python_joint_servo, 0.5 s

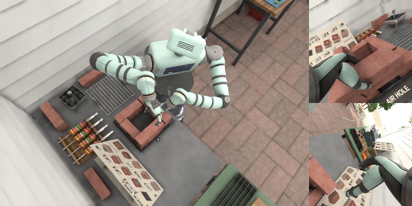R joints 3 129 49 111 132 -82 37, 476 -266 362, 17 -29 -94, 87 50 1, 72, tips 13 -3 104, 20 81 105, 6 82 105. L joints 92 17 -59 109 88 -84 77, 355 -188 133, -27 -15 -95, -50 87 0, 51, tips 14 -8 105, 21 -71 106, 6 -71 105. Torso joints 131. Base. Camera 812 -387 1295, -40 15 -91, 23 97 6
right.servo_j([0.049, 2.245, 0.855, 1.939, 2.298, -1.430, 0.652])
right.gripper.move(0.072)
right.move_thumb(0.013, -0.003, 0.104)
right.move_index(0.020, 0.081, 0.105)
right.move_middle(0.006, 0.082, 0.105)
left.servo_j([1.605, 0.295, -1.022, 1.899, 1.542, -1.468, 1.339])
left.gripper.move(0.051)
left.move_thumb(0.014, -0.008, 0.105)
left.move_index(0.021, -0.071, 0.106)
left.move_middle(0.006, -0.071, 0.105)
torso.move(0.131)
base.move(0.000, 0.000, 0.000)

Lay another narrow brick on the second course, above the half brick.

right.servo_j([0.049, 2.244, 0.853, 1.937, 2.298, -1.432, 0.653])
right.gripper.move(0.073)
left.servo_j([1.610, 0.294, -1.022, 1.896, 1.546, -1.470, 1.341])
left.gripper.move(0.054)
left.move_thumb(0.014, -0.006, 0.105)
left.move_index(0.020, -0.072, 0.106)
left.move_middle(0.006, -0.072, 0.105)
